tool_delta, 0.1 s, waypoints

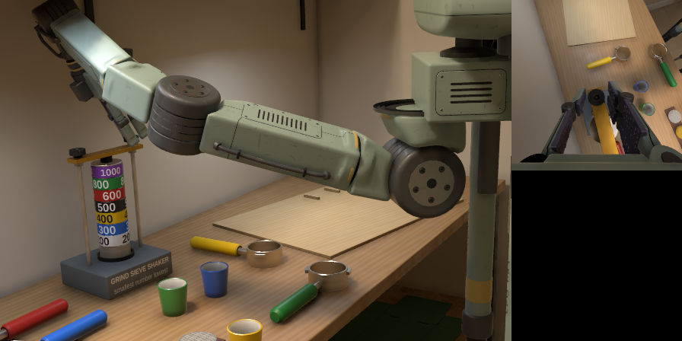R -250 227 1332, 38 88 27, 58 0 -81, 37. Base. Camera 509, -1 23 97, 100 5 0

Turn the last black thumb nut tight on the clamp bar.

R501500500530500443500 B500500500
